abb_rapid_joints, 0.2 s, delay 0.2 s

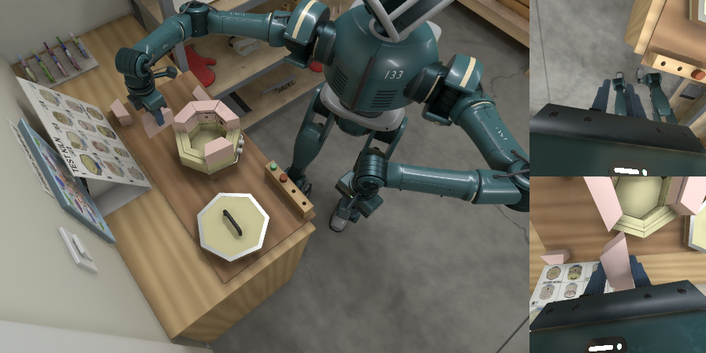R joints 84 74 -66 85 -94 108 26, 437 -493 1050, 0 -1 -100, 27 96 -1, 39. L joints 107 36 -104 113 -79 81 -126, 400 113 992, 1 0 -100, -36 -93 0, 27. Torso joints 395. Base. Camera 831 69 1872, -41 -21 -89, -48 88 2
T_ROB_R: MoveAbsJ [83.7,74.2,-65.9,85.3,-93.7,108.0,25.9], vmax, fine, tool0;
T_ROB_R: g_MoveTo 39.4;
T_ROB_L: MoveAbsJ [106.9,35.9,-103.9,113.3,-79.2,81.1,-126.3], vmax, fine, tool0;
T_ROB_L: g_MoveTo 26.8;
Set_torso [395.3];
Set_base [0.0,0.0,0.0];

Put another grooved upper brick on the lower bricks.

T_ROB_R: MoveAbsJ [84.6,71.5,-67.5,95.1,-90.3,107.4,79.8], vmax, fine, tool0;
T_ROB_R: g_MoveTo 29.4;
T_ROB_L: MoveAbsJ [106.9,35.9,-104.0,113.3,-79.3,81.0,-126.3], vmax, fine, tool0;
